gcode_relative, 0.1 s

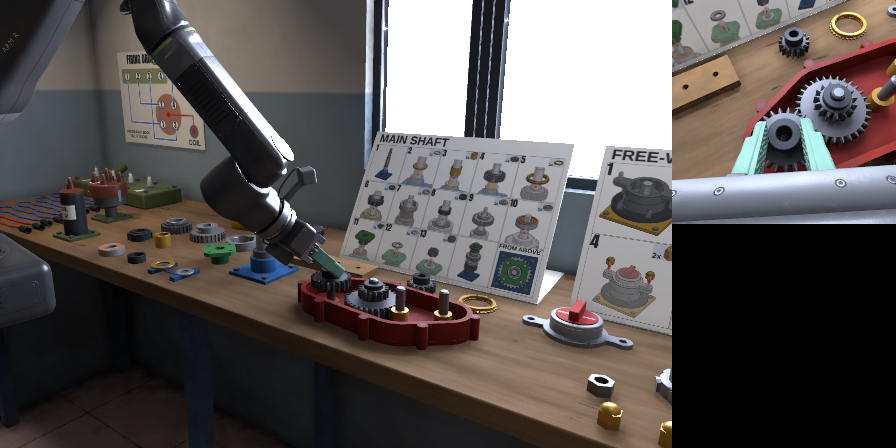R 518 -385 72, 70 -19 -68, -27 -96 0, 32. Base. Camera -81 -975 372, 70 67 -26, 69 -72 0

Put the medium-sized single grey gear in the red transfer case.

G91 G1 X0.7 Y-0.4 Z-6.0 A0.0 B0.0 C0.0 S10.4
